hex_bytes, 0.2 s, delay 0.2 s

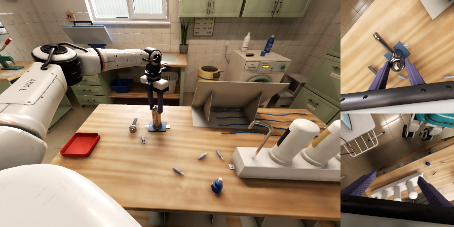R 420 52 44, 0 100 0, -82 0 58, 128. L -73 403 553, 0 100 0, 81 0 -59, 47. Head 35 38. Camera 532, 0 62 79, 100 0 0

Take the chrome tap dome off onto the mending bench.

8008018008008008000007FF803742800800800B85800800
